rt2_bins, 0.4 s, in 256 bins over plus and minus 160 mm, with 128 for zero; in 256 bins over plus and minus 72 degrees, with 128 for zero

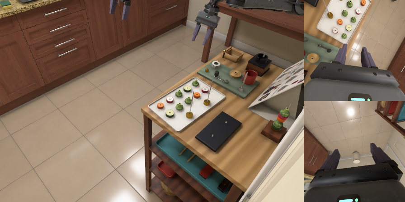R 457 -302 234, 34 1 -94, 0 100 1, 94. L 341 147 219, 42 0 -91, 29 -95 13, 44. Base. Camera 1163 662 760, -50 -50 -71, -71 70 0

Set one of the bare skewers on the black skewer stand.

0 127 123 127 128 128 128 0 137 114 129 140 130 101 136 128 128 128
